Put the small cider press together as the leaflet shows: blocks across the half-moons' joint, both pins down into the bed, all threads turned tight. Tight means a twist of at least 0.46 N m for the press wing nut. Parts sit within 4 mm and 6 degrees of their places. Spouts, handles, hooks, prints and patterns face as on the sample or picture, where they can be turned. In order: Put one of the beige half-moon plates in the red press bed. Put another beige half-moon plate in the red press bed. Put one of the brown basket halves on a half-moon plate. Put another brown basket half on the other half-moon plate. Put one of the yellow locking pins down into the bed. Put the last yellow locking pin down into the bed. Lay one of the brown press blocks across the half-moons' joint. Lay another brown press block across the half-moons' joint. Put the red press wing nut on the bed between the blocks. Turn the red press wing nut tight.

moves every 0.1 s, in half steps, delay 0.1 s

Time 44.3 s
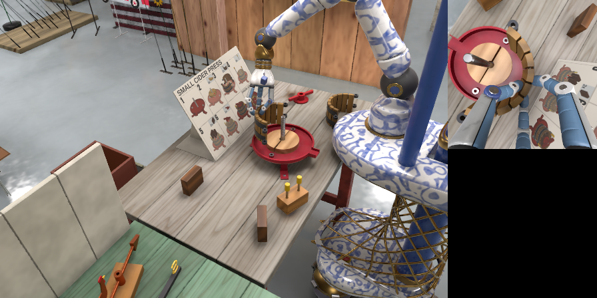C539 R517689532487590459415511551022t500493647i521513647m480515647e591589538

R508508497502504496500
R517518493502508493500
R515522494504508495500
R510522497
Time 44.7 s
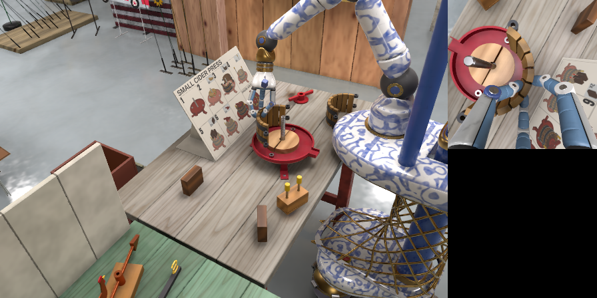C539 R520692531488591461417512555022t500493647i521513647m480515647e591589537

R504520499
R502518499
R500516500
R500516500
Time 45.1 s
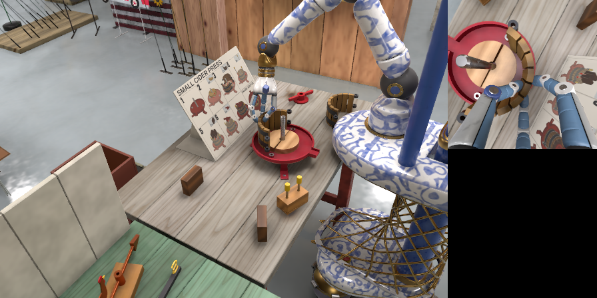C539 R520697531488592462418512555022t500493647i521513647m480515647e590590538

hold
hold
hold
R500500500t500506495i506504500m494504500
Rt500489498i510506500m490506500
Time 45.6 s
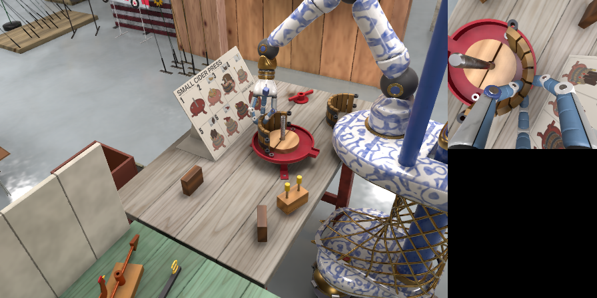C539 R520699531488592462418512555023t500493646i522514647m480516647e589591538

Rt500489498i513507500m487507500
Rt500489497i510504500m488505500
R500500500t500490501i501499500m498498500
Rt500495503i496497500m504495500
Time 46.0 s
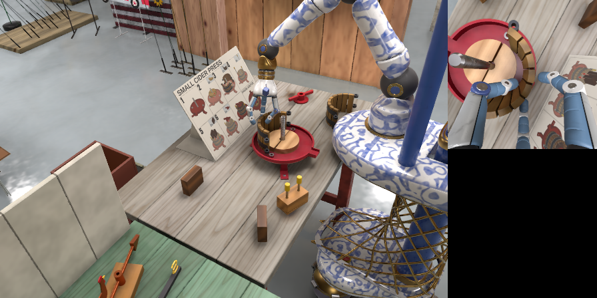C539 R520699531488592462418512555048t500482643i534520647m467522647e589591538

Rt500498503i494497499
Ri496498499m504497499
hold
hold
R506500498500496500500m500499500
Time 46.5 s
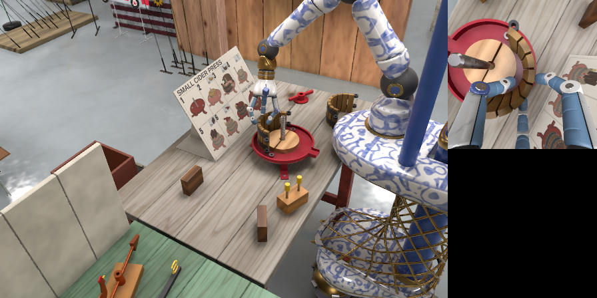C539 R520699531488592462418512555042t500479646i528517647m472517646e589591538

R512500493500494500500
R514500492
R511500492
R506500495
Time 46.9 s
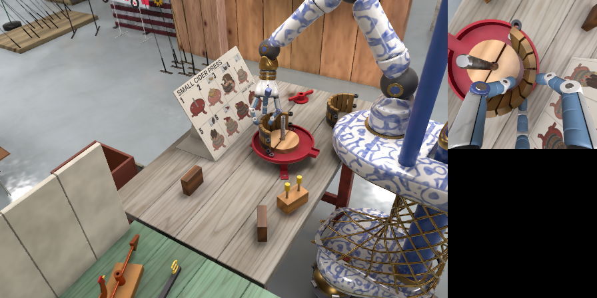C539 R522699530489592462416512553041t500479646i528517647m472516646e590590537

hold
hold
R503498498
R506498495
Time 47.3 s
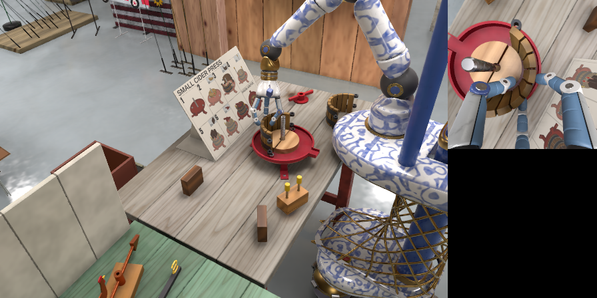C539 R523699529489592462416512553041t500479646i528517647m472516646e591590537

R508500494
R506500495
hold
hold
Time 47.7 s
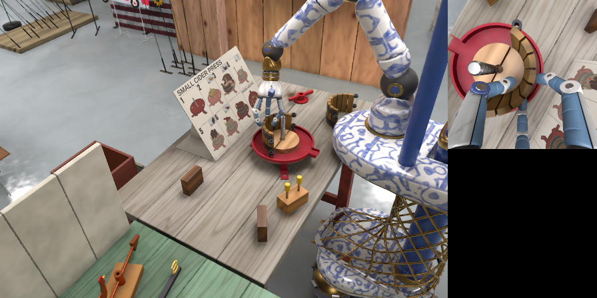C539 R524699528489592462416512553041t500479646i528517647m472516646e591589537

hold
R497496502t500488500i501500500m499500500
R494488505t500487500m498501500
R495474504t500490500
R499460506
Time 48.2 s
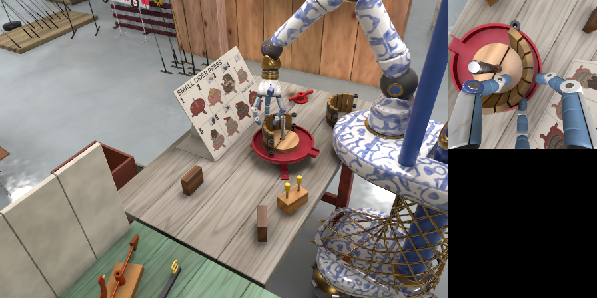C539 R523696529489592462416512553051t500467646i529517647m471517646e592589536

R509456523503500500500
R520460545506502501500
R536476566516504508500
R551494579529508513500
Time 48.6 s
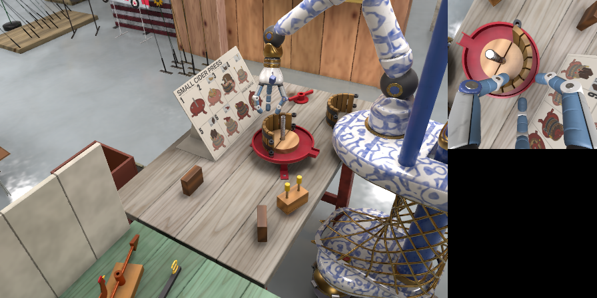C539 R528688538485593468417506555052t500466646i529517647m470517646e600585534

R562506581542510516500
R566514580549510519500
R572516574546510518500
R575518569536508516500
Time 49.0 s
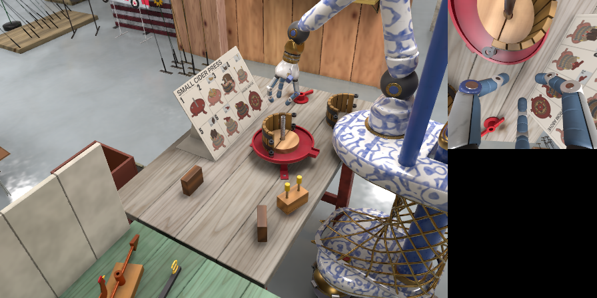C539 R540690554473596496422480559052t500466646i529517647m470517646e611580528

R582520564520506510500
R587524560501504502500
R589524557482500493500
R592524551465498486500
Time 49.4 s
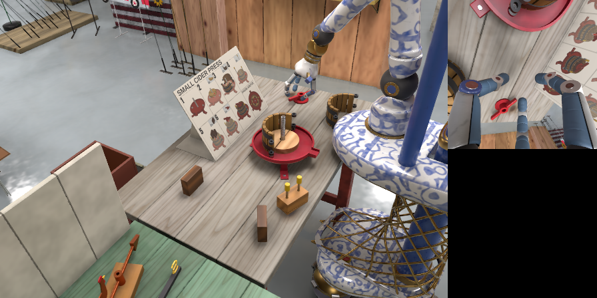C539 R558695568467594505425471560052t500466646i529517647m470517646e620578524

R594522543454496482500
R594522537451496481500
R596522529457498485500
R595520522465498486500
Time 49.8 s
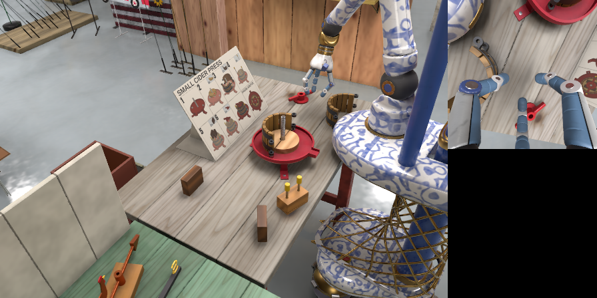C539 R579699577478594473422500562052t500466646i529517647m470517646e615582539

R577516513478498491500
R552510507491500494500
R527504503498500497500
R508502501
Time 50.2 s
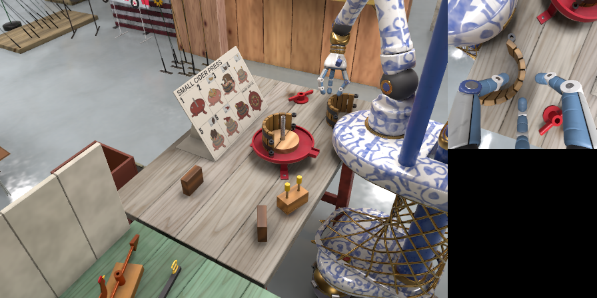C539 R594702579483590461422512562052t500466646i529517647m470517646e615586550

hold
hold
R500514500
R501530502
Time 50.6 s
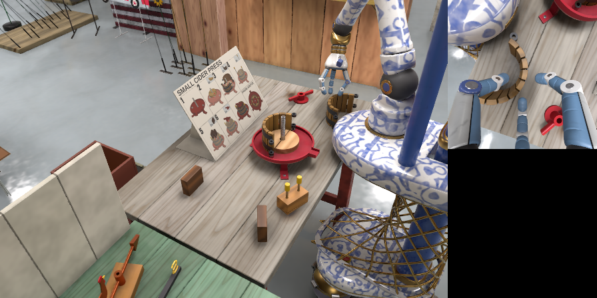C539 R594704579483591461422512561052t500466646i529517647m470517646e615586551

R501536502
R500534500
R503530498
R506522495
